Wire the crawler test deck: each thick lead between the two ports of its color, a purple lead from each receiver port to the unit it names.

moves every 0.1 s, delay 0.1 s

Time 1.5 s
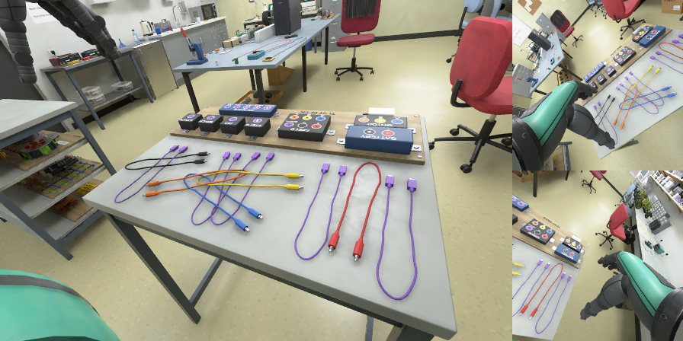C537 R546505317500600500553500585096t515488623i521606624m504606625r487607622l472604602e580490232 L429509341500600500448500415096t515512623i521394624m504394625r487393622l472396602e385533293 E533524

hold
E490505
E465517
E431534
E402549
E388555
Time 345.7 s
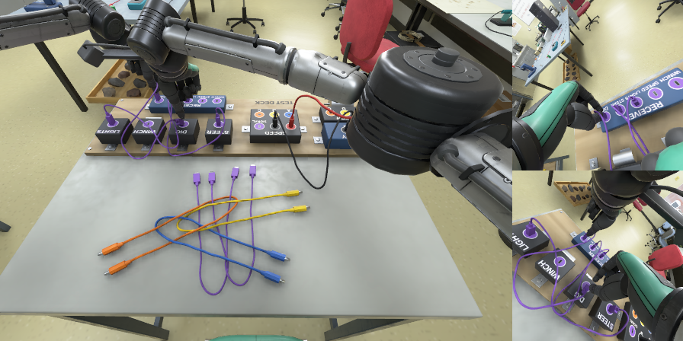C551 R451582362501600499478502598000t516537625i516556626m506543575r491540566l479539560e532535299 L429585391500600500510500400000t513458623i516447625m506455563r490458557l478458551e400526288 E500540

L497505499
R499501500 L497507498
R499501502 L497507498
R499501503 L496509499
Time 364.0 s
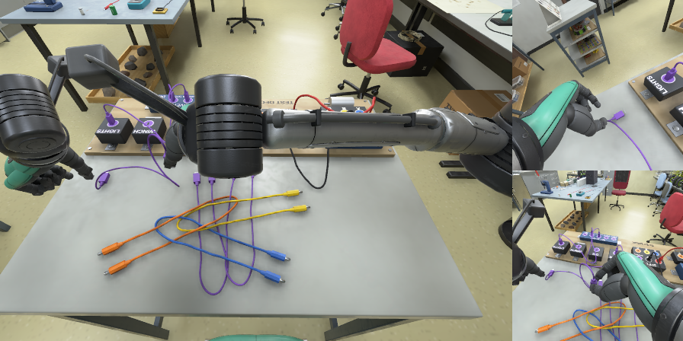C551 R461569314444583504507500600000t515537624i516555626m507545563r490543556l478542551e571546298 L410586319506596526600495498013t515473624i515434625m507456574r490460566l478461559e372528250 E500540

L485477505500511501500
L488481504500508501500
L491486503500504500500
L495492502
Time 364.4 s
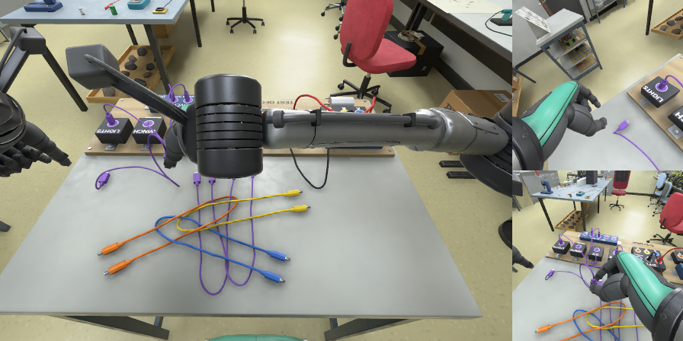C551 R461569314444583504507500600000t515537624i516555626m507545563r490543556l478542551e571546298 L405578321509597525599495484013t515473624i515434625m507456574r490460566l478461559e369530242 E500540

hold
hold
hold
L502501507501503502500
L503502515501507505500
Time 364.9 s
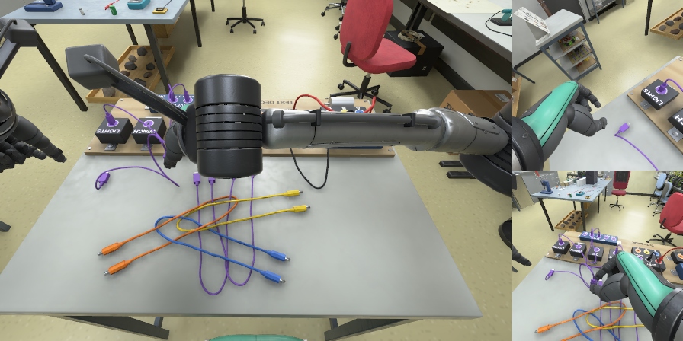C551 R461569314444583504507500600000t515537624i516555626m507545563r490543556l478542551e571546298 L404577321509596525599495484013t515473624i515434625m507456574r490460566l478461559e369530240 E500540

L505502521501515511500
R500500500 L505502522501522516500e502495511
L505502519502526519500e500497504
L505501515503527520500
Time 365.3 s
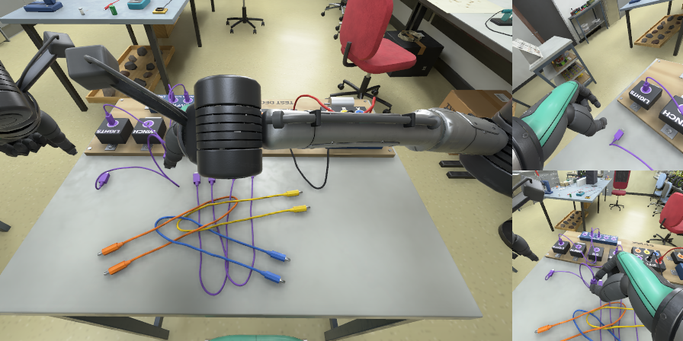C551 R461569314444583504507500600000t515537624i516555626m507545563r490543556l478542551e571546298 L405578329499597525592511462013t515473624i515434625m507456574r490460566l478461559e370529245 E500540

L505501512503528520500
L504501512503528520500
L503502512503528520500
Rt505517494 L504502512503528520500
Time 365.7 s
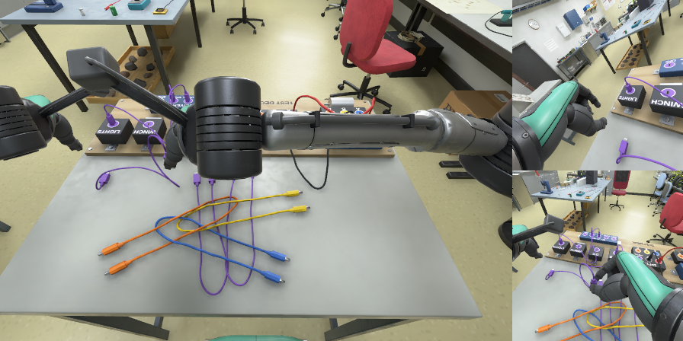C551 R461569314444583504507500600000t515537624i516555626m507545563r490543556l478542551e571546298 L406579335483593532564534432013t515473624i515434625m507456574r490460566l478461559e370530243 E500540

L504502511503527519500
L504503511502527519500
L505503508502527520500
L506504505503528520500
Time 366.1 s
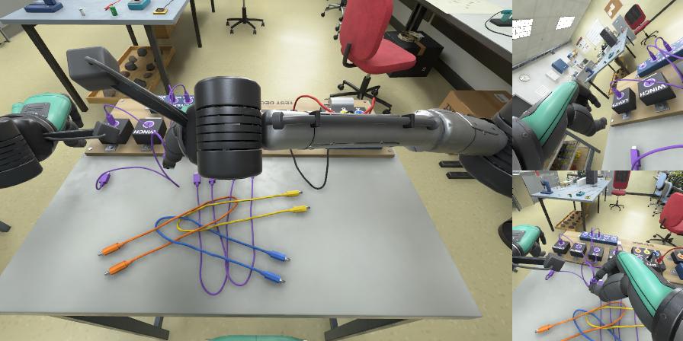C551 R461569314444583504507500600000t517536625i516555626m507545563r490543556l478542551e571546298 L407580340473586542523549416013t515473624i515434625m507456574r490460566l478461559e368534238 E500540

Rt501517494 L505503496503528519500
L503503489502528519500
L502502485502528519500
L501502485502528520500
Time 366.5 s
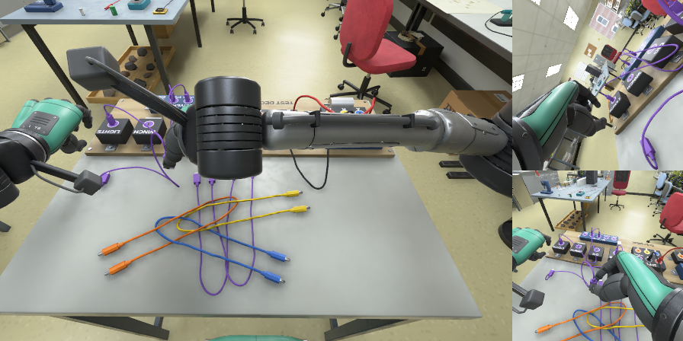C551 R461569314444583504507500600000t517536625i516555626m507545563r490543556l478542551e571546298 L409581338470577556476551417013t515473624i515434625m507456574r490460566l478461559e368538226 E500540

L501501485502527520500
L500502486502527519500
L500502487502526518500
L500503487502525517500
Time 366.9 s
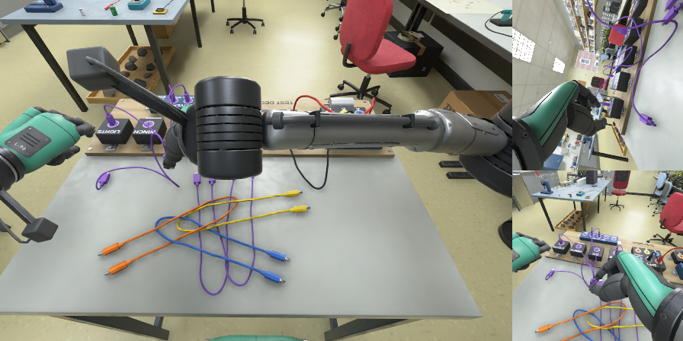C551 R461569314444583504507500600000t517536625i516555626m507545563r490543556l478542551e571546298 L410581333474567569435541436013t515473624i515434625m507456574r490460566l478461559e369540212 E500540

L501504487502525517500
L501505488502525518500
L502509488501526518500
L503515486501527519500
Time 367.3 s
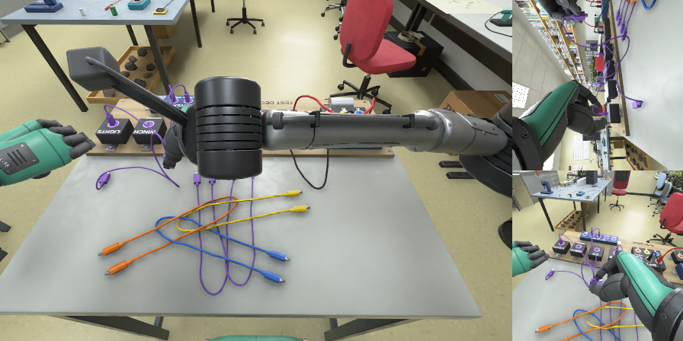C551 R461569314444583504507500600000t517536625i516555626m507545563r490543556l478542551e571546298 L411582328484559579410524464013t515473624i515434625m507456574r490460566l478461559e370528209 E500540

L504522486501523516500
L504528490501515511500
L504528495500507505500
L504522498
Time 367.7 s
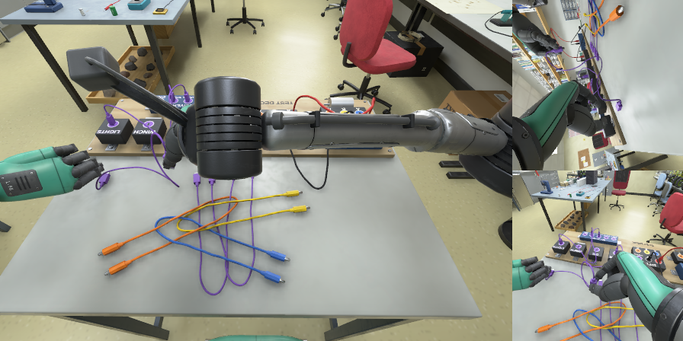C551 R461569314444583504507500600000t517536625i516555626m507545563r490543556l478542551e571546298 L412591324495556583401505491013t515473624i515434625m507456574r490460566l478461559e370522213 E500540

Rt500517494i503482492 L502513500
L502506500
hold
hold
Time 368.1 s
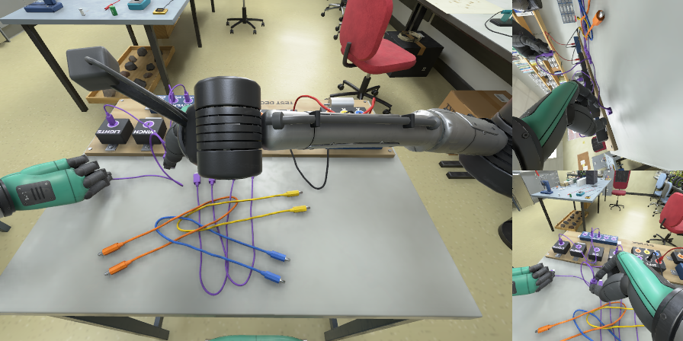C551 R461569314444583504507500600000t516536625i516554626m507545563r490543556l478542551e571546298 L413596324496557582400505491013t515473624i515434625m507456574r490460566l478461559e369525215 E500540

hold
L499502502500506500500t500499500i500501500
L498504503501512500500t501492498i501507498m500500499r500500499l501500499
L498506503500516500500t500498500i500501500m499500500r500500499l501500500
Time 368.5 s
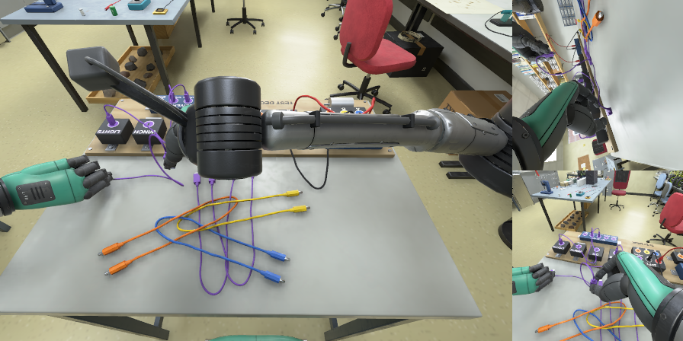C551 R461569314444583504507500600000t515536625i516554626m507545563r490543556l478542551e571546298 L413596324500556583400505496012t515472624i515434625m507456574r490460566l478461559e369525216 E500540

L498506503500516500500t501492498i501507498m500500498r500500498l500499499
L499509502500512500500t501488497i502512497m500500497r500500497l500500498
L499511501500508500500t500501500i500499500m500500501r500500501l500500501
L500511500t501497500i500502500m499500500r500499500l501500500
